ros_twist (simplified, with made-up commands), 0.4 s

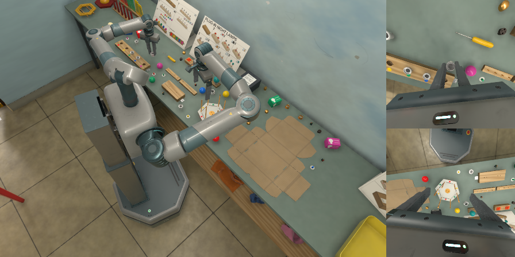R 439 61 296, 0 0 -100, 0 100 0, 128. L 358 682 75, 0 0 -100, 70 -71 0, 28. Base. Camera -2 -732 1364, 23 47 -85, 90 -43 1

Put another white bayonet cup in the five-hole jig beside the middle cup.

right_twist: {linear: {x: 0.000, y: -0.001, z: 0.000}, angular: {x: 0.00, y: 0.00, z: 0.00}}
right_gripper: {position: 0.128}
left_twist: {linear: {x: -0.105, y: 0.139, z: 0.036}, angular: {x: -0.01, y: 0.00, z: 0.51}}
left_gripper: {position: 0.018}
cmd_vel: {linear: {x: 0.000, y: 0.000}, angular: {z: 0.000}}
